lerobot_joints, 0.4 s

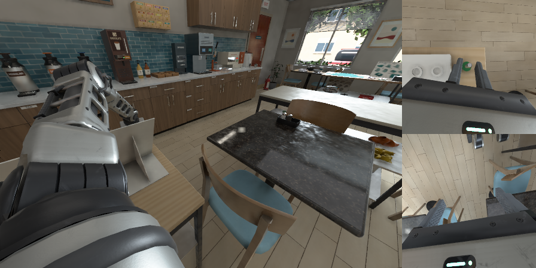R joints -6 137 42 99 -36 105 -142, 311 -256 445, 0 0 -100, 0 100 0, 110. L joints -35 111 -37 61 127 -18 -135, 265 815 61, 15 55 -82, 97 -26 0, 28. Torso joints 384. Base. Head 48 32. Camera 100 66 479, 57 63 -54, 74 -67 0
{"right_j1.pos": -5.9, "right_j2.pos": 137.0, "right_j3.pos": 42.3, "right_j4.pos": 98.9, "right_j5.pos": -36.2, "right_j6.pos": 105.2, "right_j7.pos": -142.1, "right_grip.pos": 100, "left_j1.pos": -35.0, "left_j2.pos": 111.4, "left_j3.pos": -36.5, "left_j4.pos": 61.2, "left_j5.pos": 126.9, "left_j6.pos": -18.2, "left_j7.pos": -135.1, "left_grip.pos": 25, "t1.pos": 384.5, "forward.pos": 0.0, "left.pos": 0.0, "turn_left.pos": 0.0, "pan.pos": 47.9, "tilt.pos": 32.4}

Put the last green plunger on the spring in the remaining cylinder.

{"right_j1.pos": -5.9, "right_j2.pos": 137.0, "right_j3.pos": 42.3, "right_j4.pos": 98.9, "right_j5.pos": -36.2, "right_j6.pos": 105.2, "right_j7.pos": -142.1, "right_grip.pos": 100, "left_j1.pos": -35.2, "left_j2.pos": 111.5, "left_j3.pos": -36.4, "left_j4.pos": 61.3, "left_j5.pos": 126.9, "left_j6.pos": -18.1, "left_j7.pos": -135.0, "left_grip.pos": 0, "t1.pos": 384.5, "forward.pos": -0.2, "left.pos": 0.0, "turn_left.pos": 0.0, "pan.pos": 47.7, "tilt.pos": 32.4}
